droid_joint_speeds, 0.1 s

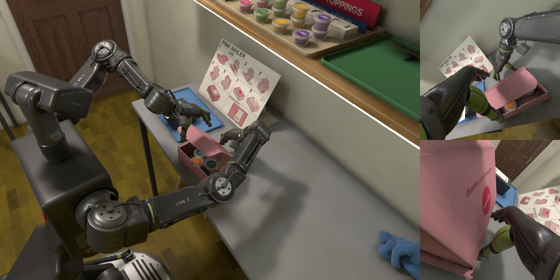R joints 74 8 -57 37 96 -80 -68, 603 -24 856, -4 9 -100, 1 100 9, 95, tips 15 -8 124, 21 102 125, 4 102 125, -13 103 122, -27 100 105. L joints 115 21 -97 114 68 -85 95, 464 8 1021, 12 1 -99, -99 0 -12, 96, tips 15 12 123, 21 -104 125, 4 -106 125, -13 -107 122, -28 -105 102. Torso joints 346. Base. Camera -25 -697 1775, 45 58 -68, 79 -62 0

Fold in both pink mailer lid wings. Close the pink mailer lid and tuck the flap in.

[0.03, 0.15, -0.34, 0.14, 0.38, 0.14, -0.10, 0.00, 0.000, 0.000, 0.000, 0.000, 0.000, 0.000, 0.000, 0.000, 0.000, 0.000, 0.000, 0.000, 0.000, 0.000, 0.000, -0.26, -0.04, -0.16, -0.05, -0.20, 0.13, 0.16, 0.00, 0.000, 0.000, 0.000, 0.000, 0.000, 0.000, 0.000, 0.000, 0.000, 0.000, 0.000, 0.000, 0.000, 0.000, 0.000, 0.005, 0.000, 0.000, 0.00]
